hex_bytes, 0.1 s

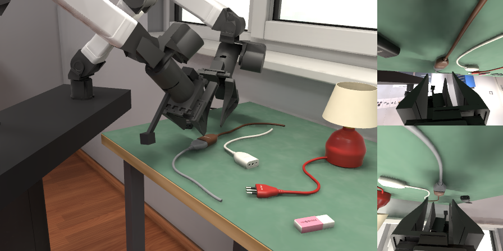R 17 300 813, 48 68 56, -77 1 64, 56. L 62 302 882, -29 66 -69, 93 3 -37, 56. Camera 353, 1 34 94, 100 -3 0

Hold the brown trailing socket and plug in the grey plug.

7D780270B8008008004147D57F97117F47F5806426
